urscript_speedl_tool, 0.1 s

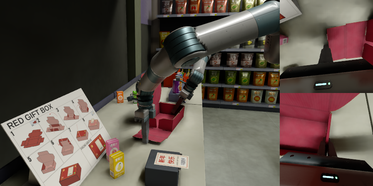R 212 467 1259, -43 88 21, 44 0 90, 9. L 21 482 902, 0 100 0, 43 0 90, 0. Base. Camera 499, 0 27 96, 100 1 0

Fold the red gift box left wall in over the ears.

speedl(in_tool([0.000, 0.000, 0.000, 0.00, 0.00, 0.00]), a=5) # right
rq_move(255) # right
speedl(in_tool([0.002, 0.070, -0.133, 0.00, 0.00, 0.00]), a=5) # left
rq_move(255) # left
set_base([0.000, 0.000, 0.00])
